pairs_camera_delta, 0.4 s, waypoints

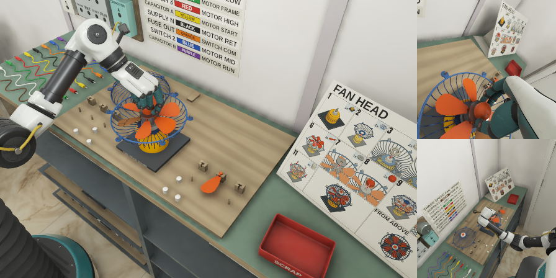R -165 -88 863, -1 69 72, 95 23 -21, 29, tips 15 24 125, 24 68 126, 6 67 126, -10 40 66, -22 39 59. Base. Camera 731, 1 -69 -72

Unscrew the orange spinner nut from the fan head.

position x=+0 y=+0 z=-1 rotation rx=+0.7 ry=-34.2 rz=-35.7 grip=-17 thumb thumb_x=+1 thumb_y=+19 thumb_z=-5 index index_x=-1 index_y=-9 index_z=-2 middle middle_x=+0 middle_y=-9 middle_z=-4 ring ring_x=+0 ring_y=+0 ring_z=-5 little little_x=+1 little_y=+1 little_z=-5 | base forward=+0 left=+0 turn_left=+0.0
